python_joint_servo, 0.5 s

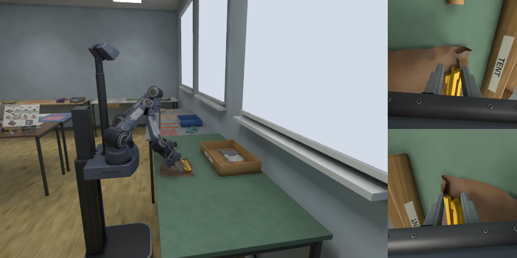R joints -57 82 -64 132 -25 -50 -25, 464 -167 54, 68 1 -73, -73 -1 -68, 28. L joints -25 55 -3 129 38 -49 -111, 451 74 53, 69 0 -73, 73 1 69, 28. Torso joints 595. Base. Camera 260 -1587 688, 19 95 -25, 98 -19 0
right.servo_j([-0.988, 1.436, -1.110, 2.310, -0.430, -0.868, -0.442])
right.gripper.move(0.028)
left.servo_j([-0.434, 0.968, -0.061, 2.251, 0.670, -0.847, -1.933])
left.gripper.move(0.028)
torso.move(0.595)
base.move(0.000, 0.000, 0.000)

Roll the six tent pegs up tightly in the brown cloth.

right.servo_j([-0.980, 1.477, -1.098, 2.287, -0.368, -0.888, -0.450])
left.servo_j([-0.428, 0.998, -0.068, 2.218, 0.648, -0.865, -1.924])
